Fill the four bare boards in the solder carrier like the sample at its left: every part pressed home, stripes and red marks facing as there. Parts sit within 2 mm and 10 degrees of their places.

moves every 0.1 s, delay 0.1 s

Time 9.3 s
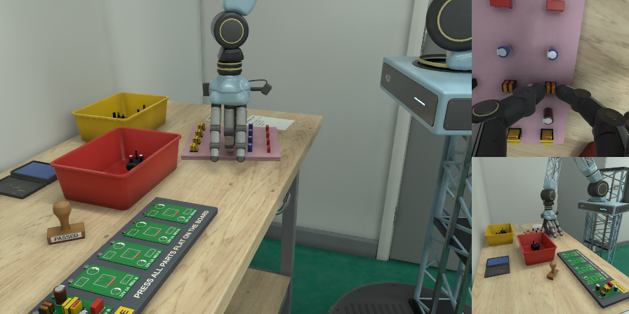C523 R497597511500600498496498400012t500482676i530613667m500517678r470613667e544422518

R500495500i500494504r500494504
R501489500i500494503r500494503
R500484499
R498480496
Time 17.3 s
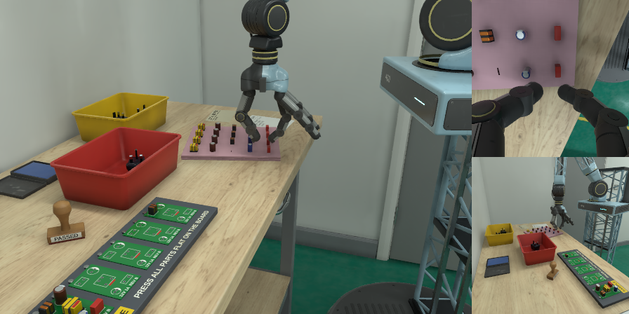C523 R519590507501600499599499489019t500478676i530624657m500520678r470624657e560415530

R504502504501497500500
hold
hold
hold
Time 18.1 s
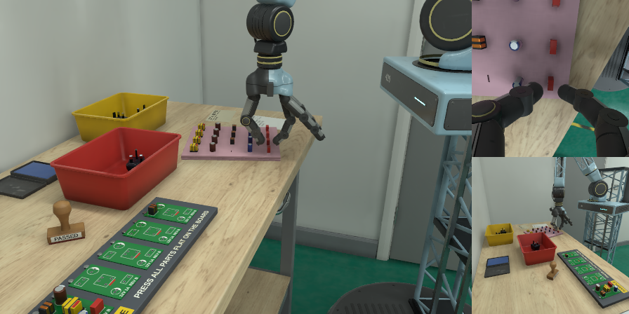C523 R521594510502600500600498497019t500478676i530624657m500520678r470624657e558417530

R500508500
R500507500
R500504500
hold
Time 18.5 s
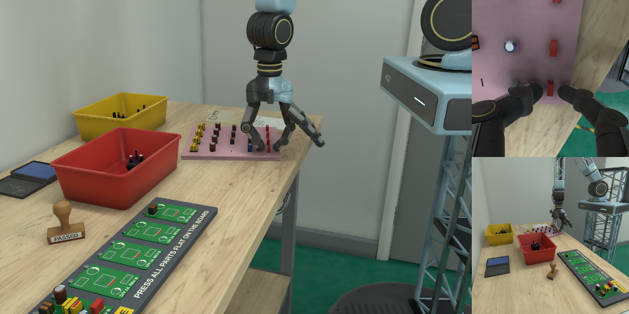C523 R521598510502600500600498497018t500479676i530624657m500520678r470624657e553419528

hold
Rt500503500m500496500
Rt500504500m500495500
Rt500505500m500495500
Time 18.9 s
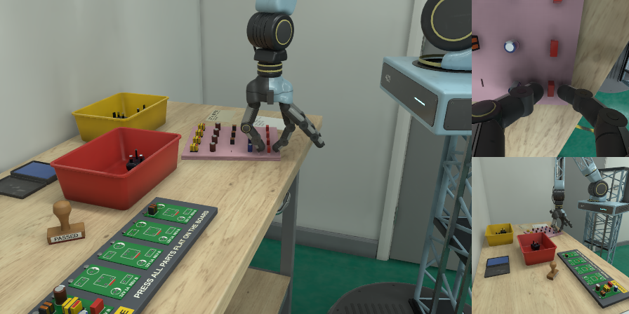C523 R521598510501600500600499497016t500479676i530624657m500518678r470624657e553419528

R501500500t500505500m500494500
Rt500504500m500495500
Rt500504500m500494500
Rt500501499m500497498
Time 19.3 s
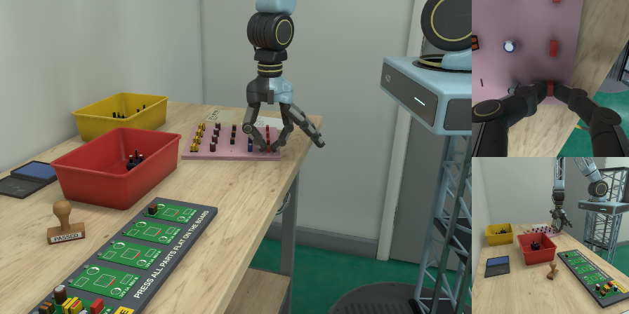C523 R521598510502600500600498497006t500484676i530624657m500513679r470624657e553419528

Rt500504498i500495504m500493496r500495504
Ri500493506m500493496r500493506
Rt500505498i500492506m500493497r500492506
Ri500492506r500492506
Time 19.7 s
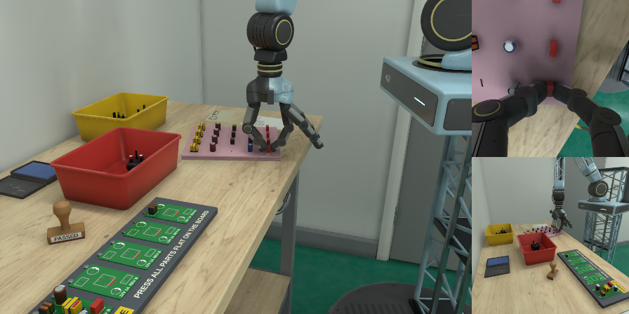C523 R521598510502600500600498497005t500484675i530619661m500512678r470619661e553419528

Ri500492506r500492506
Ri500492505r500492505
R500498500i500492505r500492505
R500493500i500492505r500492505
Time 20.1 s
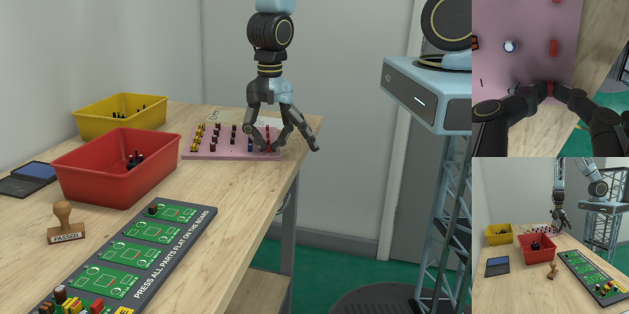C523 R521598510502600500600498497004t500484675i530609668m500512678r470609668e553419528

R500486500
R499481498i500494503r500494503
R497478494500501500500
R493480488500502500500
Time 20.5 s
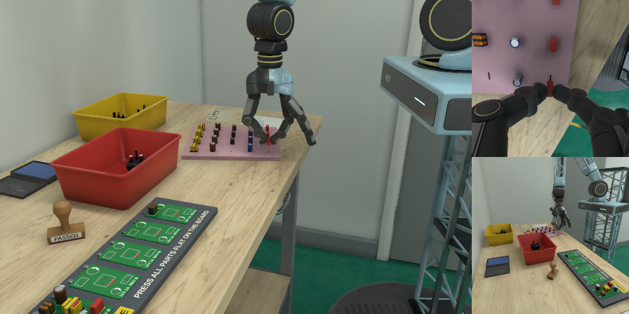C523 R521591509502600500600498497004t500484675i530601673m500512678r470601673e559416529

R488486479499502500500
R482492470499503500500
R477494462500504500500
R474495455500505500500
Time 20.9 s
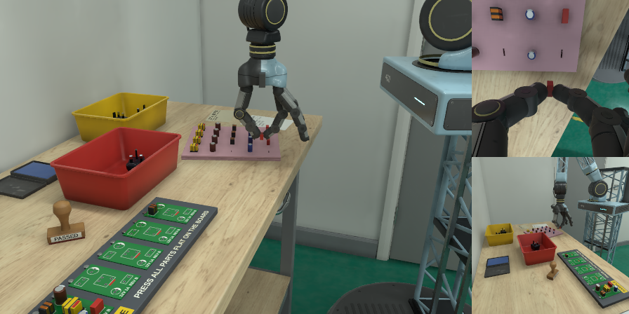C523 R515585499501600500600499492004t500484675i530600673m500512678r470600673e561413526

R474497452500505500500
R473499452500505500500
R472500452499505500500
R472500452499505500500
